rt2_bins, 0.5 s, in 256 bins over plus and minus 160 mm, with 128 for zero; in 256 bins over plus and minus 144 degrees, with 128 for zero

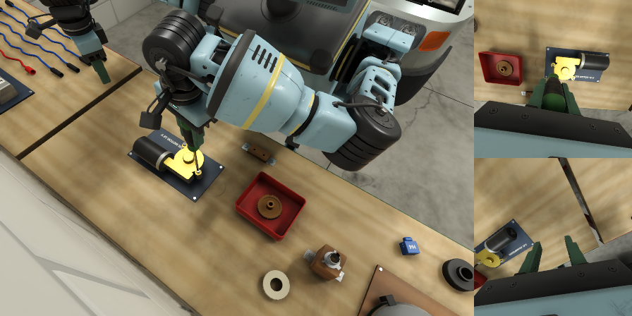R 470 -317 1024, 0 0 -100, -34 -94 0, 46. L 502 18 1054, 0 -1 -100, -13 -99 1, 29. Base. Camera 725 272 1494, -45 -28 -85, -57 82 3

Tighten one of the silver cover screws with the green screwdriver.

0 128 128 128 128 128 128 149 128 127 128 128 128 185 254 128 128 128
